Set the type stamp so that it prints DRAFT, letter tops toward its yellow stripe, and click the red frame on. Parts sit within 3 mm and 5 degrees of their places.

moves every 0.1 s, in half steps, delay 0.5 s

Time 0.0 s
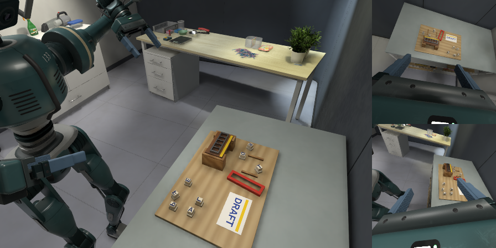C538 R434584332545544578588463469110e368623293 L466570443560571464452496413110e416560531

hold
B502502499
B506507496
B513514491
B519521486
B524527483
B528531481
B530532480
B530533479
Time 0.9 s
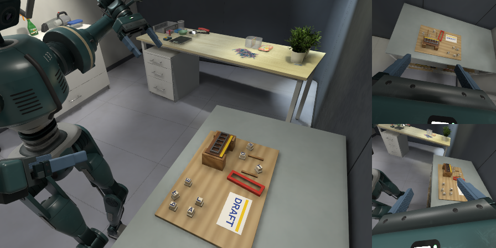C538 R436584333547544577587463468110e370623295 L469569444560571463451496413110e421560532

B529532480
B526529482
B523524484
B518519487
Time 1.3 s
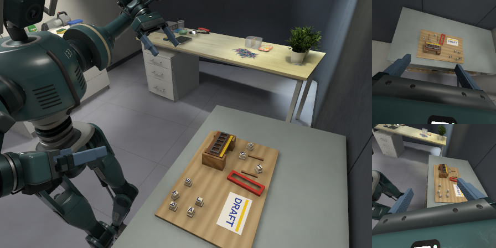C538 R447584337551544574585463463110e379623303 L487570446558571459446496416110e443560536

B512513492
B505506496
hold
hold
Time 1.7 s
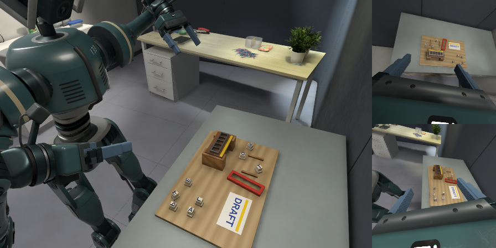C538 R459584341555544571583463459110e388623310 L504570447555571456441496419110e465560540

hold
hold
hold
hold
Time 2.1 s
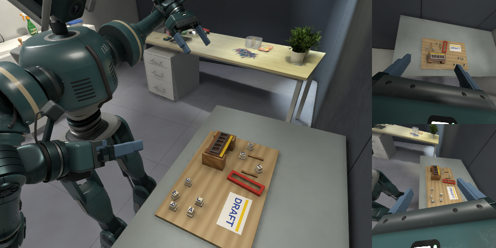C538 R461584341556544570583463457110e391623312 L509570447555571455440496420110e471560540

hold
hold
L502502501499502502500
L506504501498504504500
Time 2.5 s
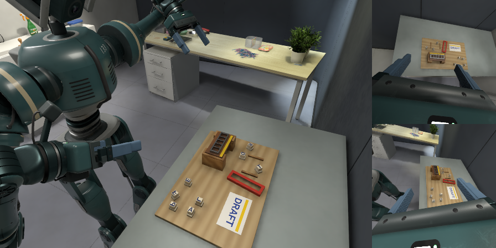C538 R461584341556544570583463457110e391623312 L508570447555571455440496420110e471560540

L511506501496504505500
L513508500495506506500
L517510497494510508500
L518514495491512509500
L519518491491516511500
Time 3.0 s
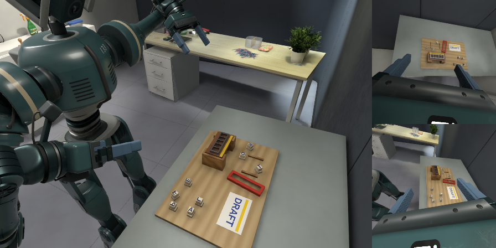C538 R461584341556544570583463457110e391623312 L509570447553571454439495421110e472561540

L522522486489520510500e516546494
L523526480489522510500e524558487
L520530470487524509500e531564477
L518534460486528511500e533562471
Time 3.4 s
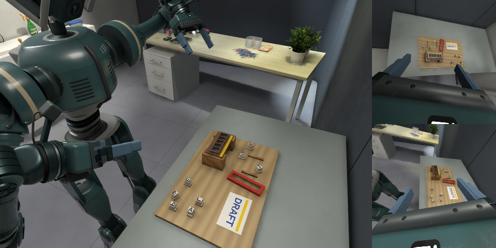C538 R461584341556544570583463457110e391623312 L512572446546572447434487426110e473568540

L516536450487532509500
L510538439486536507500
L505540427485540504500e541554448
L496542417486542502500e545544441
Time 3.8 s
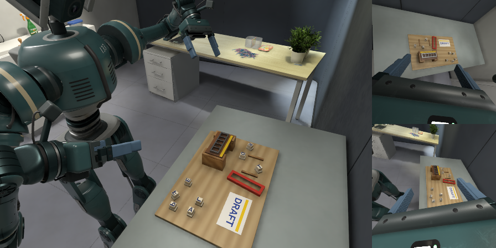C538 R461584341556544570583463457110e391623312 L517578442530570435425476439110e478580537

L489542409487544499500e548534434
L480542400488546497500e549528426
L469542395491546496500e547522421
L461542394493546492500e545514415
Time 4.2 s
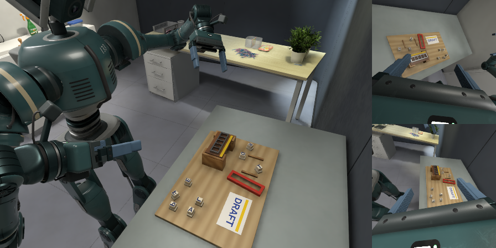C538 R461584341556544570583463457110e391623312 L520586429507563423413466464110e487593527

L453540397492546488500e541504415
L447542401495546487500e538494416
L443544408497544483500e535488415
L444544417498542481500e529482418
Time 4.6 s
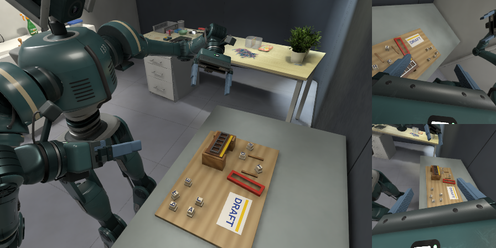C538 R461584341556544570583463457110e391623312 L516596408480557420406465498110e497599511

L445544428500540480500e523476420
L447546438501538478500e519472425
L452546447503534479500e515470430
L460544457503532479500e510470439
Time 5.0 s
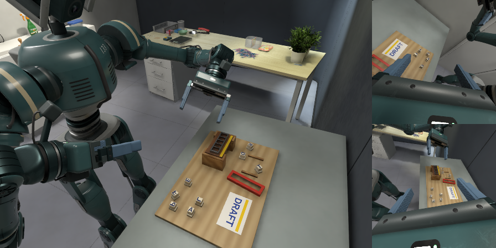C538 R461585341556544570583463457110e391623312 L505605386459557429409475532110e506598492

L468540465502528481500e507472442
L473536472502524481500e505472452
L479532479503522484500e502472457
L485526484504518486500e500478467
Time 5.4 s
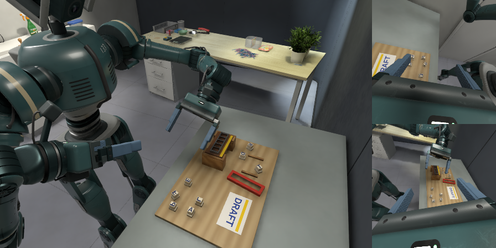C538 R461584341556544570583463457110e391623312 L494615372450565442419488557110e510593476

L490520489503514488500e499482473
L494516493502510492500e499486482
L497508497500504496500
L499504497
